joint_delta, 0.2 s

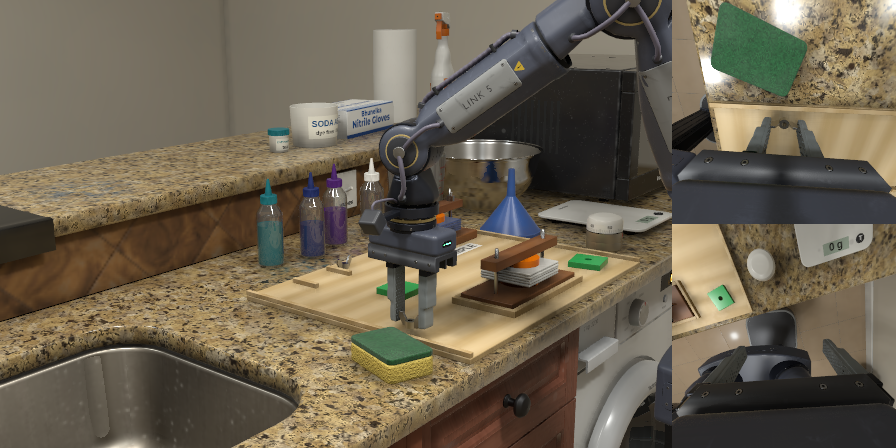R joints -29 0 3 106 -17 86 35, 315 -139 1125, 0 0 -100, 0 -100 0, 110. L joints 17 12 -20 103 -15 54 70, 353 455 949, 0 0 -100, 99 15 0, 36. Torso joints 504. Base. Camera -446 1192 1347, 77 -59 -24, -61 -79 -2

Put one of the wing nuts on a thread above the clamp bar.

L473456507470487580517490 B500500500
